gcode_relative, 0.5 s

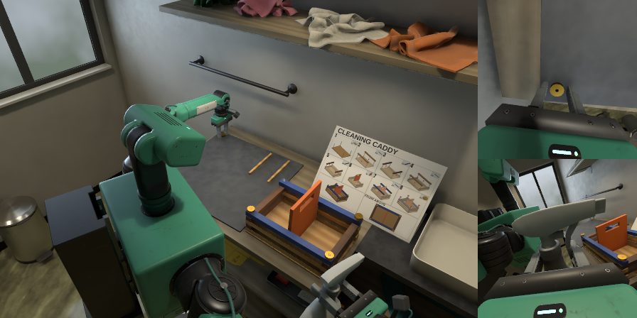R 310 -319 313, -12 99 -1, 98 12 -17, 51. L 611 738 22, 0 0 -100, -95 -30 0, 39. Base. Camera -67 -596 1000, 40 69 -61, 86 -51 -2

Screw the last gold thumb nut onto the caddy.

T1 G91 G1 X0.0 Y0.0 Z0.0 A0.0 B0.0 C0.0 S46.1
T2 G91 G1 X-0.4 Y0.0 Z-1.0 A0.0 B0.0 C0.0 S0.1
